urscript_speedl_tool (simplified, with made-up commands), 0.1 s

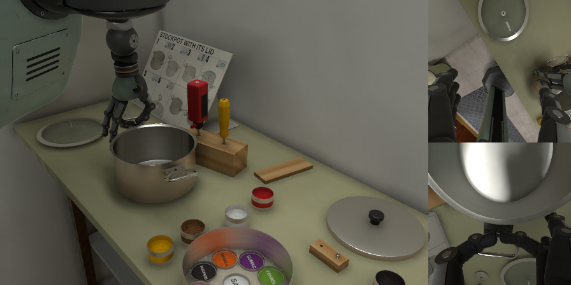R -211 478 988, 3 100 4, -78 5 -62, 3, tips 0 -13 129, 23 78 145, 0 8 130, -23 77 146. L -432 295 973, -1 100 0, 100 1 8, 126, tips 0 76 145, 23 -74 147, 0 -74 147, -23 -74 147. Base. Camera 588, 0 47 88, 100 0 0

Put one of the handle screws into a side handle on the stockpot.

right: speedl(in_tool([0.005, -0.002, 0.000, 0.00, -0.02, 0.49]), a=5)
right: rq_move(255)
right: set_thumb([0.000, 0.000, 0.000])
right: set_index([0.000, 0.000, 0.000])
right: set_middle([0.000, 0.000, 0.000])
right: set_ring([0.000, 0.000, 0.000])
left: speedl(in_tool([0.000, 0.000, 0.000, 0.00, 0.00, 0.00]), a=5)
left: rq_move(0)
left: set_thumb([0.000, 0.000, 0.000])
left: set_index([0.000, 0.000, 0.000])
left: set_middle([0.000, 0.000, 0.000])
left: set_ring([0.000, 0.000, 0.000])
set_base([0.000, 0.000, 0.00])
